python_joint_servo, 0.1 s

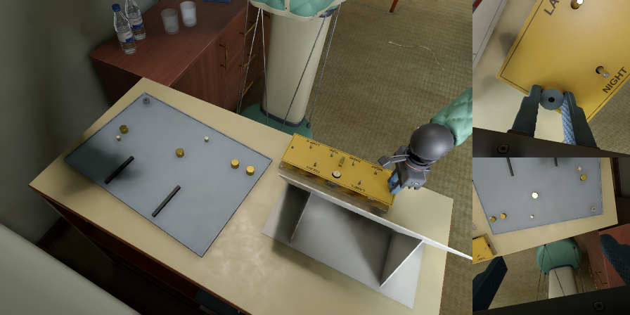R joints 115 35 -94 101 -69 96 -114, 736 -80 1365, 0 0 -100, 0 -100 0, 110. L joints 45 88 -70 112 79 -68 -40, 556 620 885, 0 0 -100, -91 -41 0, 25. Torso joints 773. Camera 1184 457 1660, -49 -30 -82, -53 85 1
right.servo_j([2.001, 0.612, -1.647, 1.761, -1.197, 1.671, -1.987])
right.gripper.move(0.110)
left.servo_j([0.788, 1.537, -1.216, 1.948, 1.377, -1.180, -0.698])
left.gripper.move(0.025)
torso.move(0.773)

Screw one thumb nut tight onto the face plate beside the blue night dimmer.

left.servo_j([0.782, 1.536, -1.212, 1.948, 1.377, -1.181, -1.169])
left.gripper.move(0.000)
